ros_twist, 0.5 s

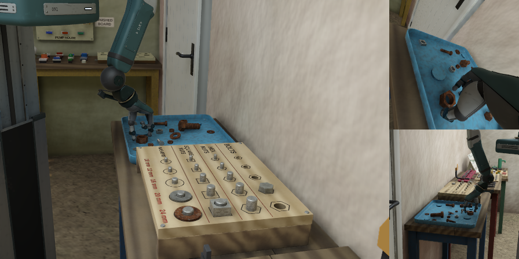R 217 298 30, 5 -3 -100, 42 91 0, 32, tips 15 14 124, 15 79 125, 6 44 74. Base. Camera 817 -826 486, -32 89 -32, 93 36 5

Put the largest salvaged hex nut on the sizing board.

twist: {linear: {x: 0.000, y: 0.000, z: -0.018}, angular: {x: 0.00, y: 0.00, z: 0.00}}
gripper: {position: 0.029}
thumb: {thumb_x: 0.000, thumb_y: 0.003, thumb_z: 0.000}
index: {index_x: 0.001, index_y: -0.001, index_z: 0.000}
middle: {middle_x: 0.001, middle_y: 0.000, middle_z: 0.001}
cmd_vel: {linear: {x: 0.000, y: 0.000}, angular: {z: 0.000}}
